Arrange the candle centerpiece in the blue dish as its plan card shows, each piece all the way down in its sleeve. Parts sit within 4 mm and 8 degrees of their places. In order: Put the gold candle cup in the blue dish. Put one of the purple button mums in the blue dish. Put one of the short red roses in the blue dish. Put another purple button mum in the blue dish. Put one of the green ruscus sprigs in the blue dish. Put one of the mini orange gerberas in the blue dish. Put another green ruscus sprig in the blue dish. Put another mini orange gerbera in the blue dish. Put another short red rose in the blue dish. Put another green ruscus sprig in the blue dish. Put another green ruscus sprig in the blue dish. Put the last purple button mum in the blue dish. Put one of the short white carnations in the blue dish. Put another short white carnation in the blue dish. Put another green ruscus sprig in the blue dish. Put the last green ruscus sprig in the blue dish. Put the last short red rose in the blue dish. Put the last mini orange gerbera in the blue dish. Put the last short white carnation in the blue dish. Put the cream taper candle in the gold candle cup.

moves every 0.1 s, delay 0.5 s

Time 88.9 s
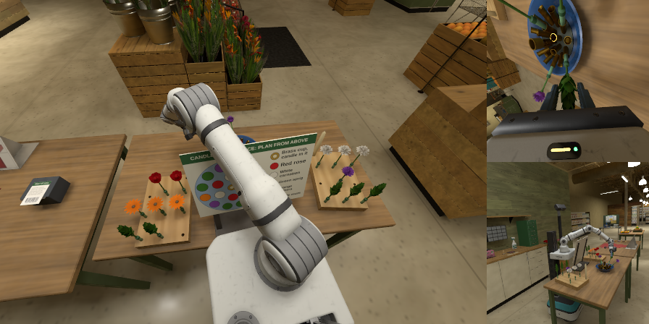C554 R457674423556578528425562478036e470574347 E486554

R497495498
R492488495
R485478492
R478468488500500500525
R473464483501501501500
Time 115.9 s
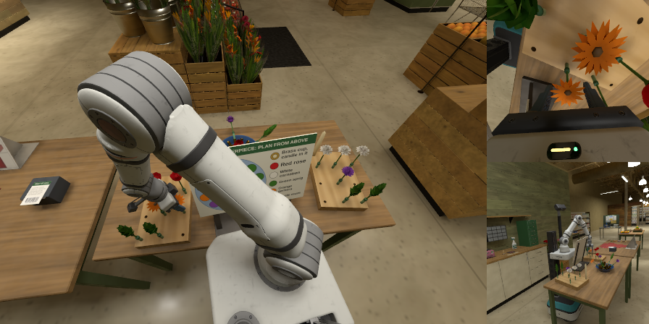C554 R436674327520597516437500577060e468537299 E486554

R501446503501498497497
R501444508501496494497
R500445514502493491497
R500449522503492489497
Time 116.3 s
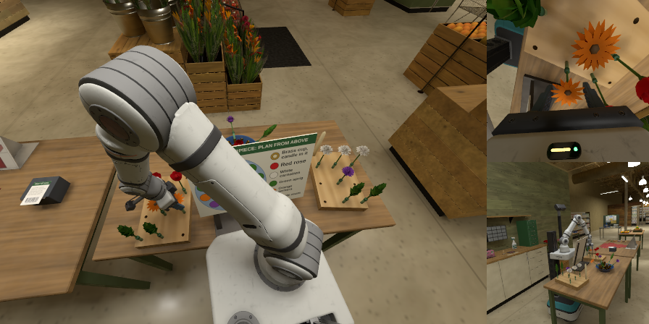C554 R436670327520597516437500577058e471534298 E486554

R500456530503491488497
R500467540502491487497
R500481549502490486497
R500494554502490486500
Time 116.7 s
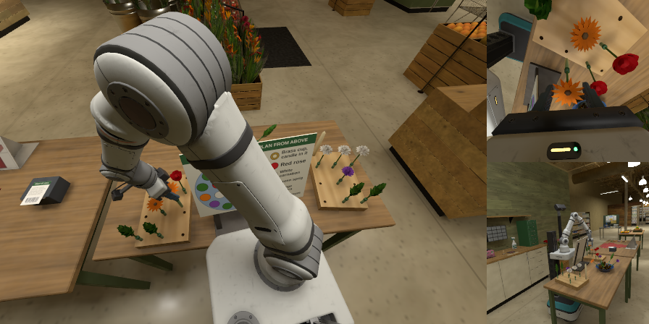C554 R436651328522596518435501576057e483525293 E486554

R499505556502490486497
R499512556502491486500
R499519556501491485500
R501523554501491485497
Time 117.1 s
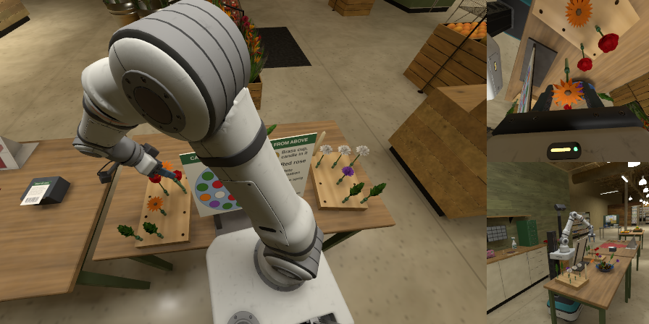C554 R436630340534591524426510567057e486524293 E486554

R503527552501491485500
R505530549501491485500
R508534546500492485500
R512537541500493487500
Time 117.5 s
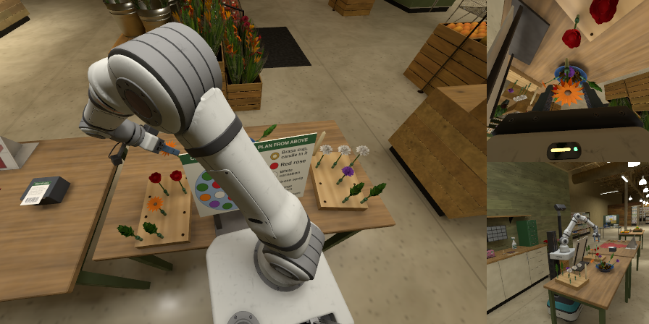C554 R436630361547582531421523557056e477532303 E486554

R518540536500494489500
R523541530500496492500
R526541523
R524534515500499499500
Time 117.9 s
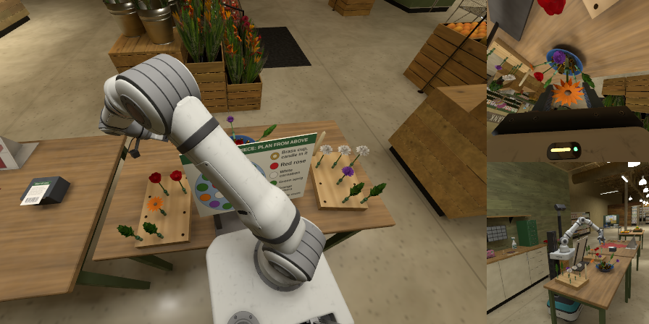C554 R437640382559571538422539548056e466546316 E486554

R519524508
R512514504
R506508502
hold
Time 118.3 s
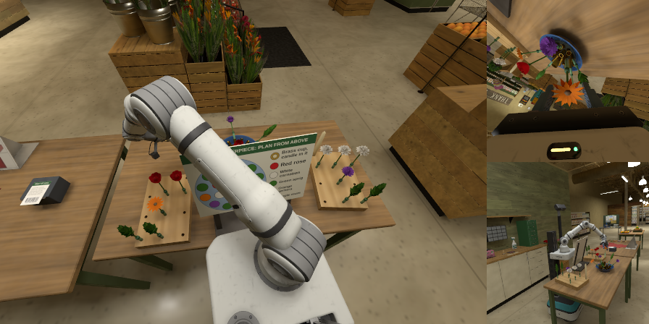C554 R444655396567562542426552542056e461560327 E486554

hold
hold
R503504502
R506508504
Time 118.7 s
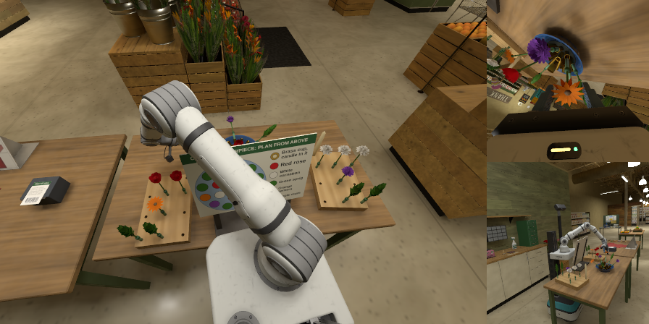C554 R451665401567561542426553541056e462564332 E486554

R509510504
R509510503
R512513503
R514517504
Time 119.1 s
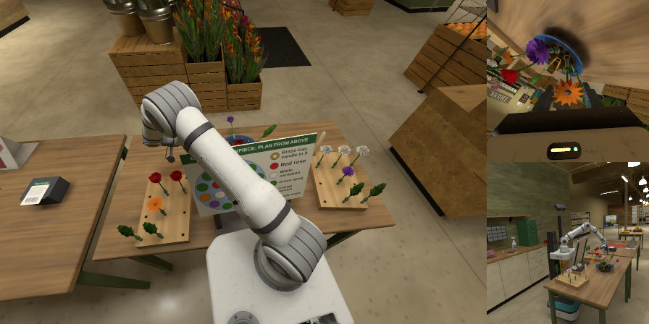C554 R452666401567561542426553541056e462565332 E486554

R513515504
R510511503
R505505502
hold
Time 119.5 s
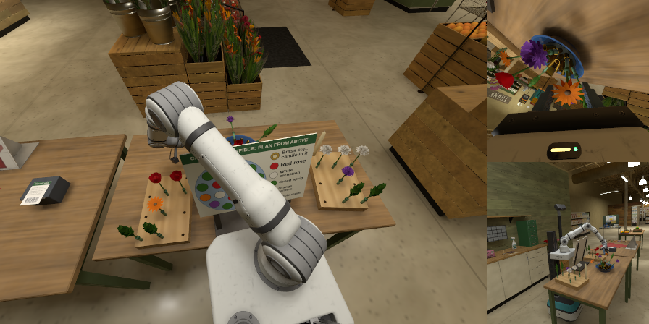C554 R455670403567561542426553541056e462566334 E486554

hold
hold
R503502500500500499497
R503502500500500499497
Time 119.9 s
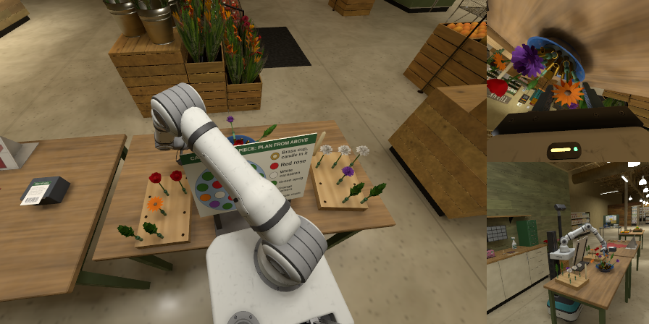C554 R459675404567561543426553541057e463568337 E486554

R502502500500500500500
hold
hold
R502502501500500500513
hold
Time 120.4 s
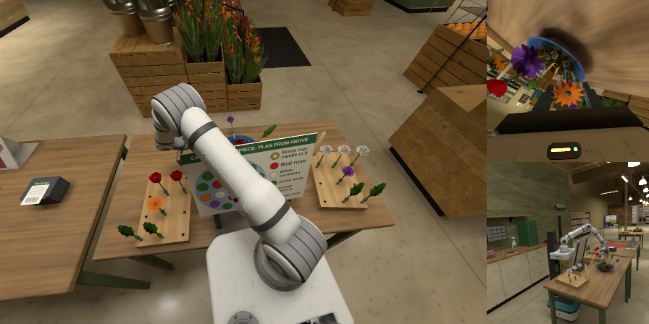C554 R460675404567561543426553541056e463568337 E486554

hold
hold
hold
hold
R497497498
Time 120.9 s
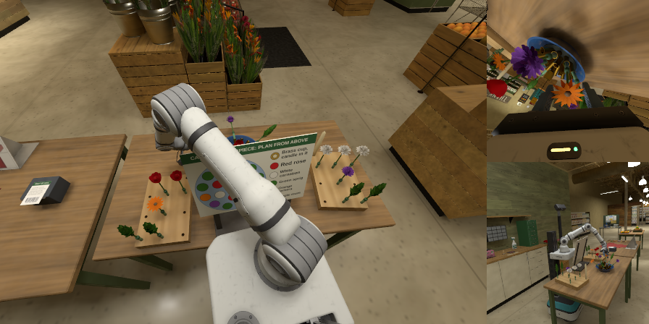C554 R460675404567561543426553541056e463568337 E486554

R492492494
R484485488
R476478482500501501500
R472475474500501505497
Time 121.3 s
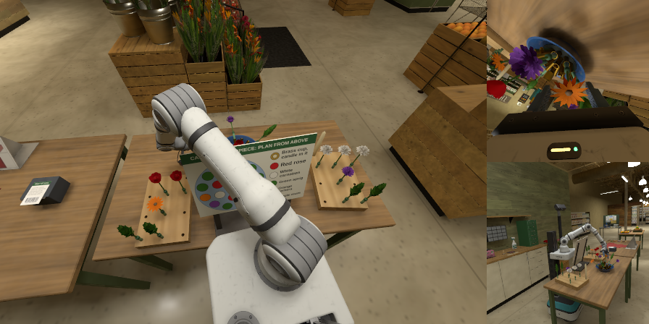C554 R460676404567561543426553541069e463569337 E486554

R473475465501502510500
R476478459501504515500
R479481457501505518500
R481484457500506519500
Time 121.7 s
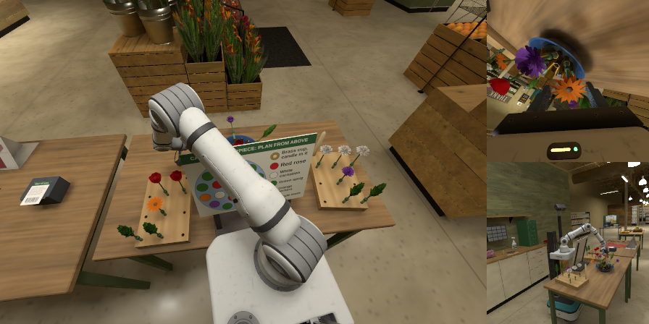C554 R457673402567561543426553541069e462567335 E486554

R483485456500506519500
R484485455500506520497
R484486455500506520500
R483486454499507519497
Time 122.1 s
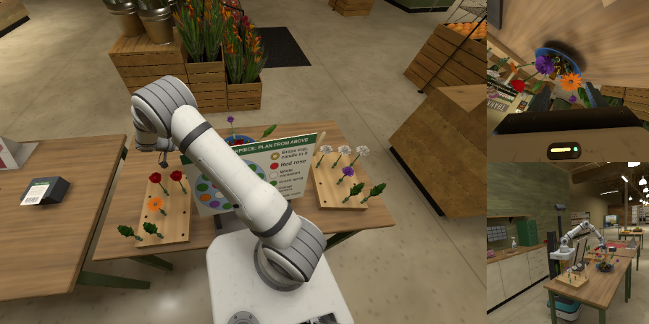C554 R446664389560568542421543544069e462557325 E486554

R482487452498507517500
R484490456498505513500
R488496463499502507500
R492504476499501503500
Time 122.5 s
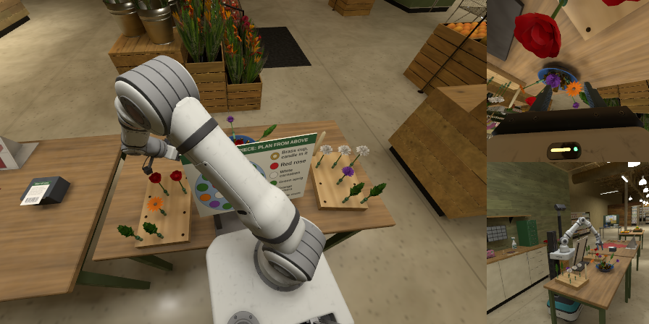C554 R439657372543581539416521550063e468543313 E486554

R497509490
R501510500
R502507502
R501503501
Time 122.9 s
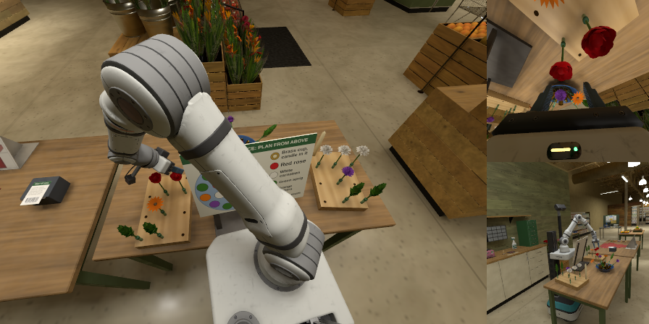C554 R432652353527590535418502557060e474533302 E486554

hold
hold
hold
R502505503
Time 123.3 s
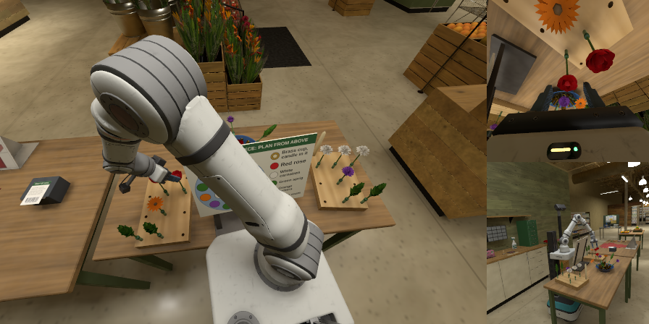C554 R431655347524591534419500558060e473533300 E486554

R504511505500500500497
R505517507
R505519508
R505517506501500500497
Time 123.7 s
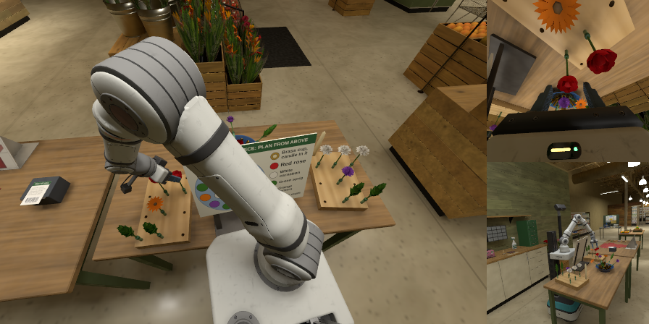C554 R431655348524591534419500558060e473533300 E486554

R503511504
R502505502500500500497
hold
R500500501500500500497
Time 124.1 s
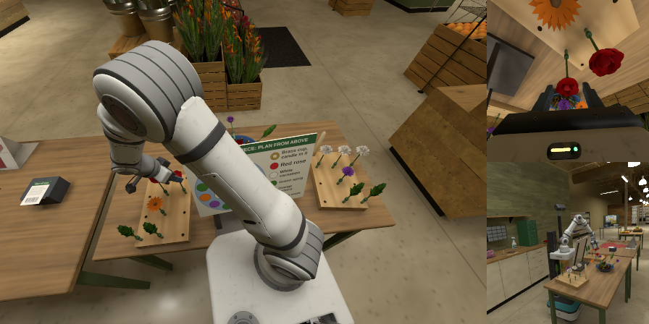C554 R432660350524591534419500558057e471535302 E486554

hold
R500500499500500500497
hold
R500500500500500500497
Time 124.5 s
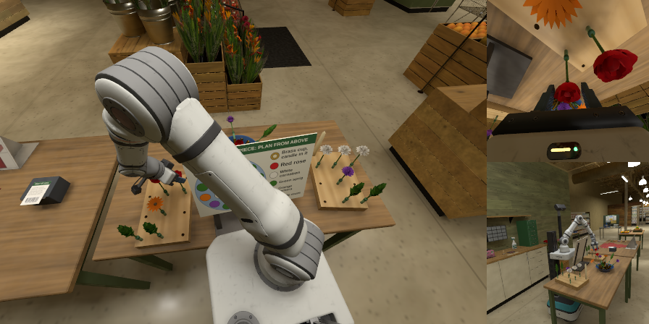C554 R433664351525591534419500558051e469537304 E486554

R500494500
R500485500500500500497
R500470500500500500497
R501458501500500500497
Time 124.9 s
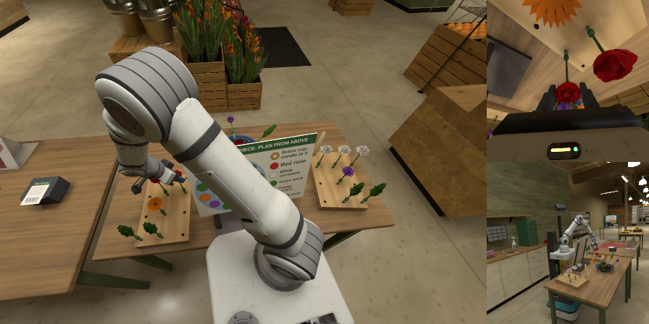C554 R433664351525591535419500558046e469537305 E486554

R502449506500499501497
R504446513499498501497
R507447521498496501497
R509451528498494502497
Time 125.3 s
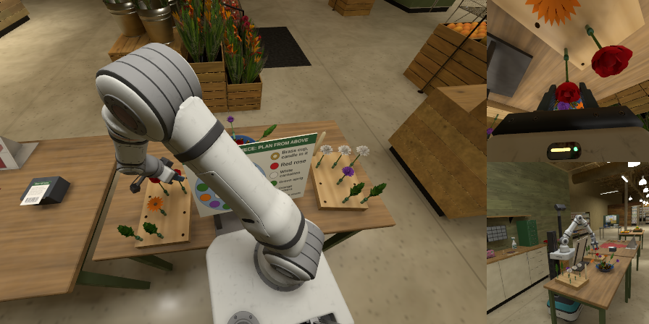C554 R433662351525591535419500558044e471536304 E486554

R512455533497491503497
R514458537497489504497
R516461540497488504497
R518464541497487505500
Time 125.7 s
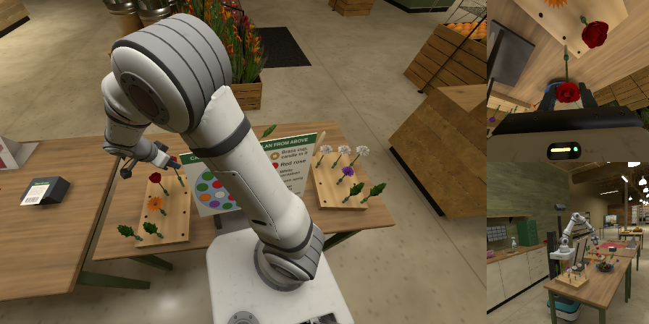C554 R434641355523591534417499556043e481528300 E486554

R521468542498487505497
R523471544498486505500
R526475545499486505500
R528478545499486505500
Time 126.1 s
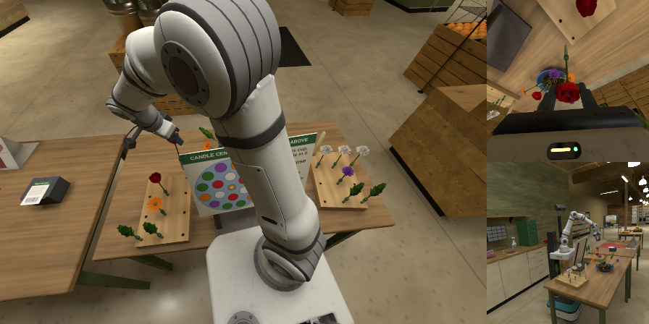C554 R439623368514593533411498545043e494522299 E486554

R532483543499486505500
R535487542500486505500
R539493540500487506500
R542498537501487506500
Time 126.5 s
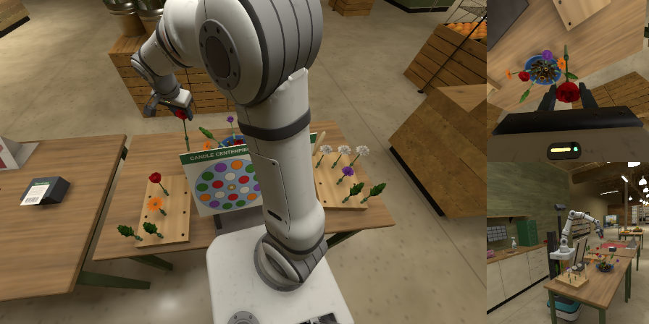C554 R448610385502595531404492528043e503520302 E486554

R545504534501486505500
R546509531502486505500
R547514528502486506500
R547518524502487506500
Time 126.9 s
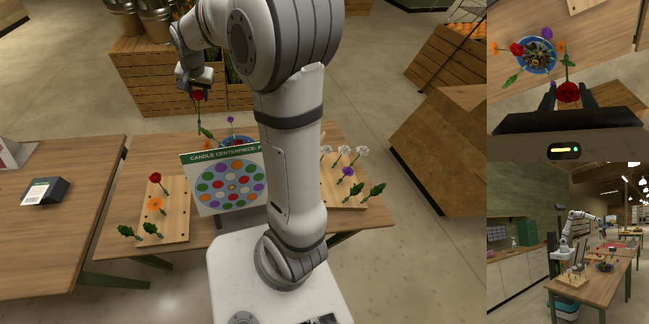C554 R461604403489595529402485510043e509520307 E486554

R547523521503487505500
R545527519503487505500
R544532516503488505500
R542535514503490505500
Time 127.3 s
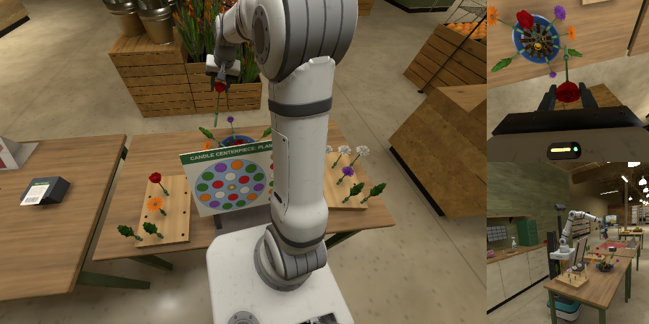C554 R479606416476593526403477491043e516522314 E486554

R538540510503492504500
R533545508502494503500
R525549505501496501500
R517550502501498500500
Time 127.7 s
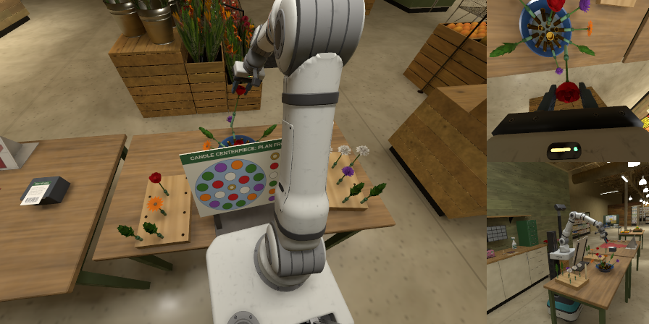C554 R497615424464590524408470473043e523526323 E486554

R507542499
R500531497
R497518497
R497509498
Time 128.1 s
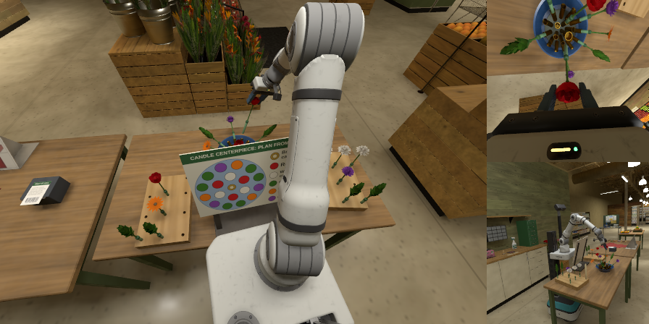C554 R512632428456587522414466463043e531532334 E486554

hold
hold
R500500500
R498504499
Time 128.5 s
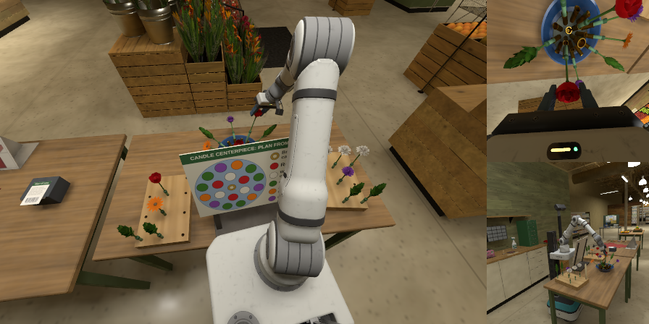C554 R515648428456587522414467462043e534539342 E486554

R496508499
R495511498
R495513498
R495517496500500501497
R494520496
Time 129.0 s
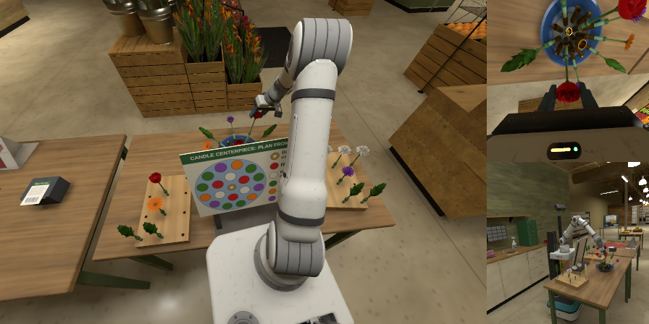C554 R514649428456587522414467462043e533540343 E486554

R494519496500500500500
R496514497
R498507498
hold
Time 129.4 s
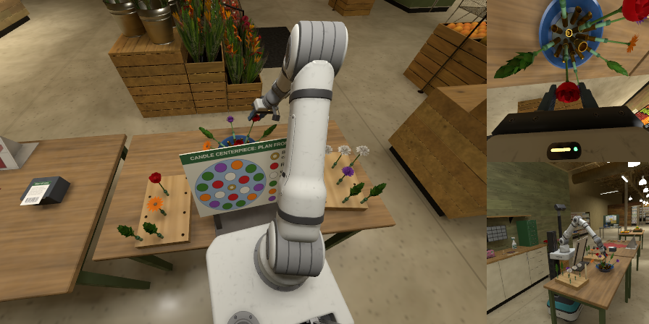C554 R512653427456587522414467462043e533541344 E486554

hold
R498503499499500500511
hold
R499503499
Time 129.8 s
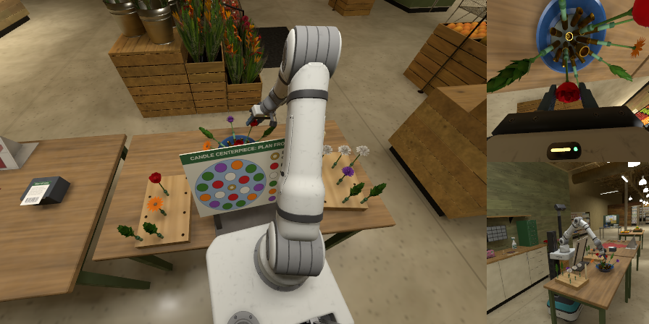C554 R510660426456587523414466462043e532544347 E486554

hold
hold
hold
R501498500
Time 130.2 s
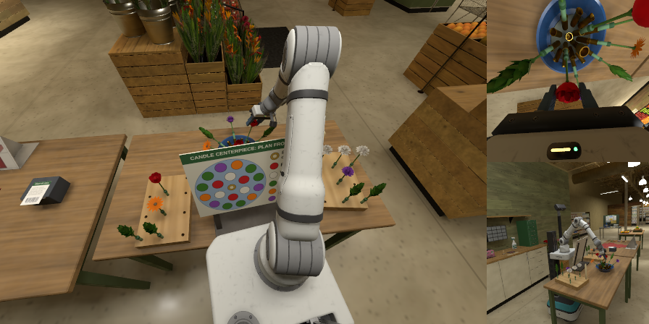C554 R510660426456587523414466462043e532544347 E486554

R504492498
R508484496
R513476492
R519474489
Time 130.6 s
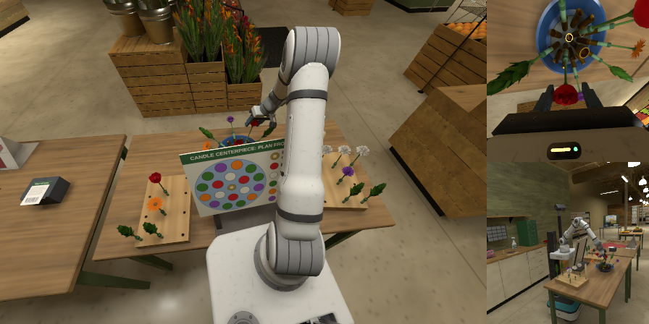C554 R510661426456587522414466462054e532544347 E486554

R530478481501499500500
R539483473502498500500
R545487468502497500500
R546490467503497500500
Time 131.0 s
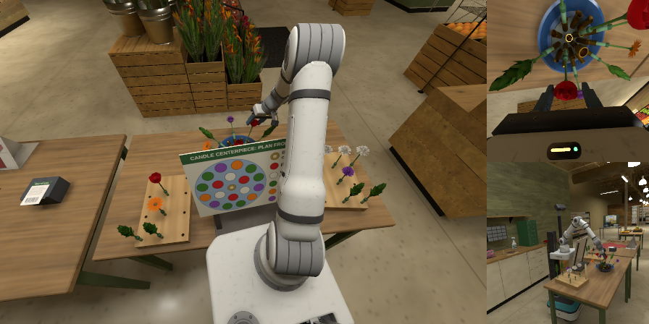C554 R512657425456587522414466462054e532542345 E486554

R546493467504496500500
R546495467505495500500
R546495467506493500500
R546496467506493500500
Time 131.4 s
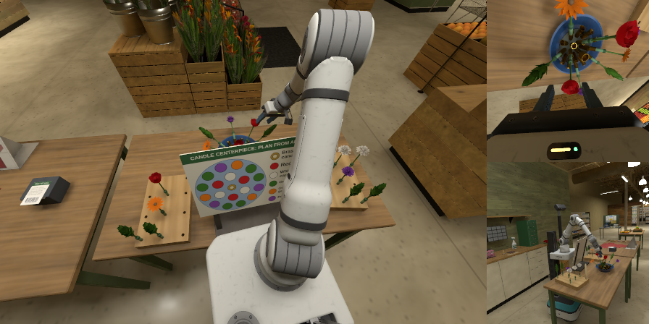C554 R525649416456586523415467460054e537535337 E486554

R546497467506494500500
R546498467507494500500
R546498467507494500500
R546499467507493500500
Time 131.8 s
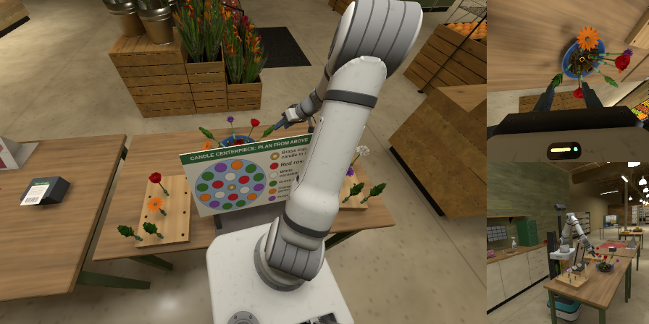C554 R543646403454585526417469453054e546530328 E486554

R546500467506494500500
R546502468506494500500
R546502468507494499500
R546503467507494499500
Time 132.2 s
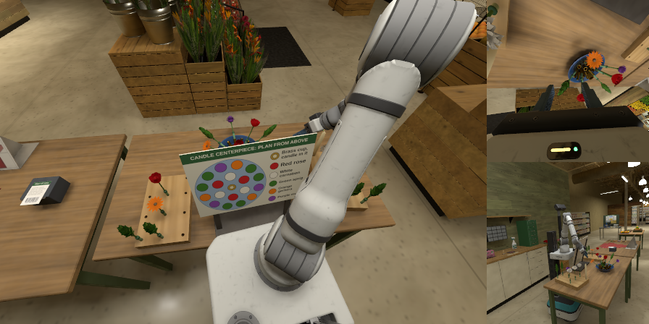C554 R559645391451582529421473444054e555528320 E486554

R546504467507494499500
R546505467507494499500
R546505468507494499500
R546506467507494499500
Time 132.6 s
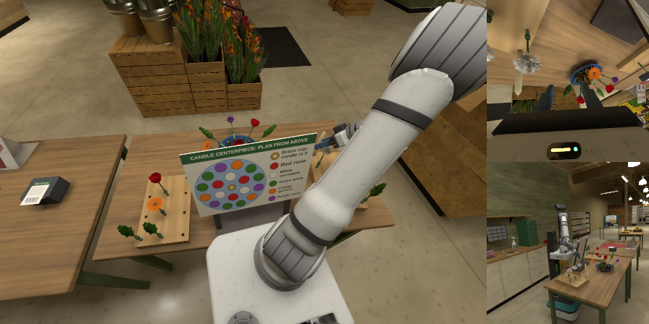C554 R580645377448579533428480434054e565529314 E486554

R546507467507495500500
R546508467506495500500
R545508468505495499500
R545509468505496499500
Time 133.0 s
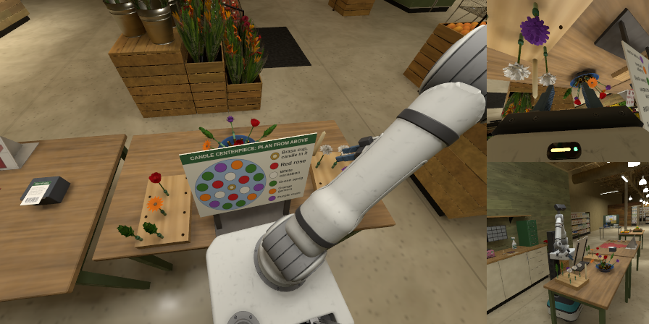C554 R598646363446576537433488427054e576532308 E486554

R545512468504498499500
R544514468503499499500
R538516473501499499500
R530517478
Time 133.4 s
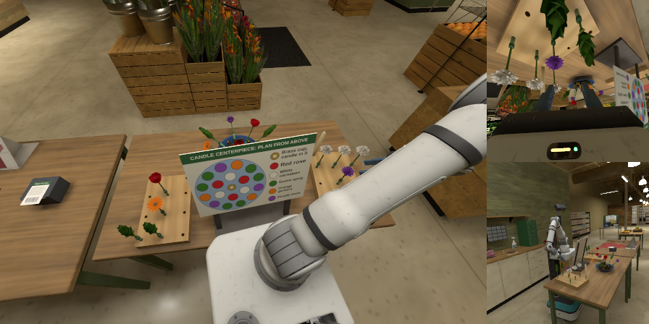C554 R614649352443572540438494422054e589539303 E486554

R516515489
R504512498500500500500
R497507503
R497504503
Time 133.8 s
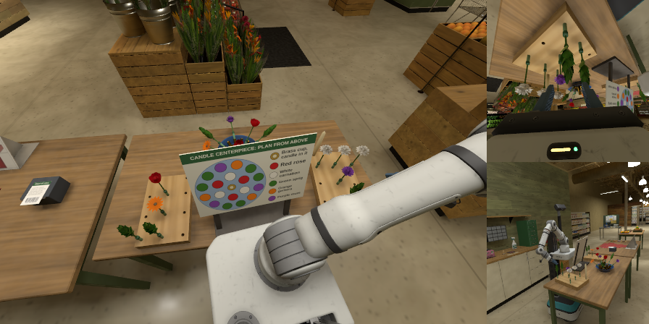C554 R634654337443570542441500419054e601548296 E486554

hold
R499500500
hold
hold
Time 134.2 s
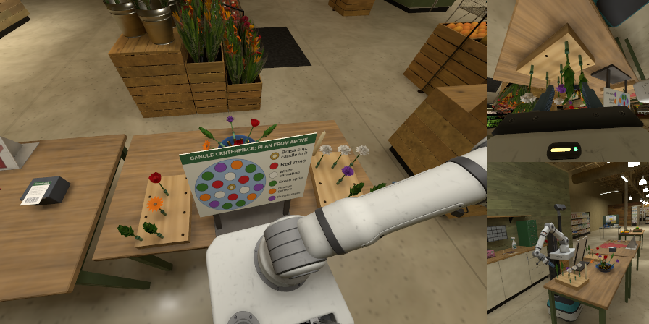C554 R640659333442570541442500419054e607555294 E486554

hold
R498502500
R495504501
R490509504
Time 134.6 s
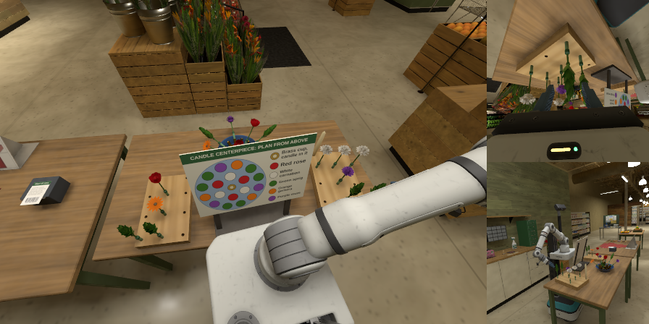C554 R640660334442571541442500419054e607555294 E486554

R486514507500500500497
R484519510
R485519511500500500497
R488515509500500500497
R492510506
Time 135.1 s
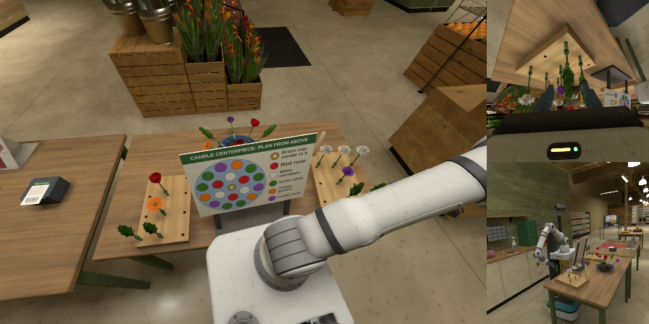C554 R639661334442571541442500419054e607555294 E486554

R496505502500500500497
hold
R500500500500500500497
R500499500
